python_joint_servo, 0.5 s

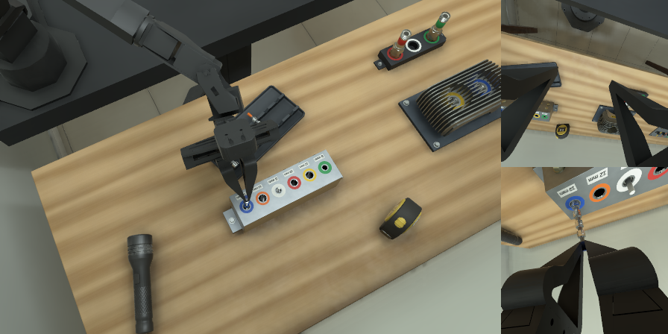R joints 38 23 88 -53 43 78, 568 -210 124, 76 -9 -65, 13 99 1, 3. L joints 63 28 49 -1 103 62, 287 43 208, 1 2 -100, 0 100 2, 66. Camera 731 -288 747, -30 16 -94, 46 89 1
right.servo_j([0.668, 0.397, 1.543, -0.925, 0.748, 1.357])
right.gripper.move(0.003)
left.servo_j([1.091, 0.489, 0.864, -0.021, 1.806, 1.085])
left.gripper.move(0.066)

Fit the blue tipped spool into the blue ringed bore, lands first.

right.servo_j([0.667, 0.402, 1.564, -0.955, 0.722, 1.387])
right.gripper.move(0.000)
